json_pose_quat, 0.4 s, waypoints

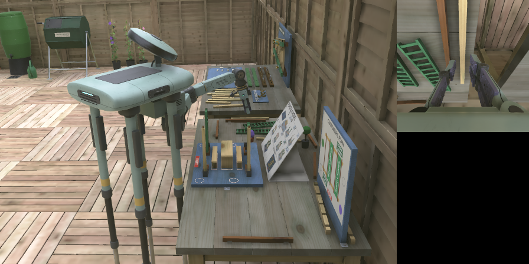R 902 34 68, 16 -18 -97, 77 64 1, 30. Base. Camera -1053 -1433 962, 66 64 -39, 69 -72 -4
{"arm": {"position": [0.902, 0.034, 0.068], "rotation": [0.113, 0.421, 0.899, -0.050], "gripper": 0.030}, "base": [0.000, 0.000, 0.000]}

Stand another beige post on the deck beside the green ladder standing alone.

{"arm": {"position": [0.902, 0.034, 0.026], "rotation": [0.109, 0.420, 0.899, -0.054]}}
